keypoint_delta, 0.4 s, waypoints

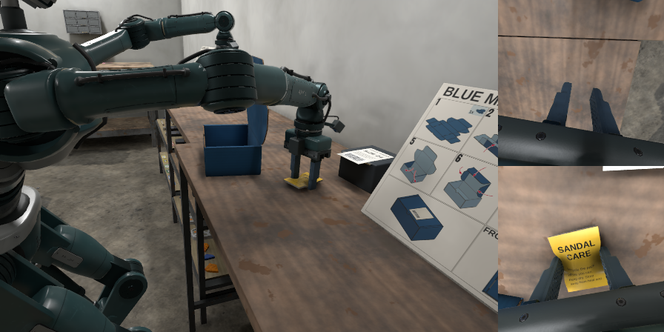R 143 327 733, -1 100 -1, 59 0 -81, 50. L -76 162 1157, 2 100 1, -99 2 -15, 27. Base. Camera 339, 1 37 93, 100 -2 0

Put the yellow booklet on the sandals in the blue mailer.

R494414494503501495497500502 L501500500 B500500500
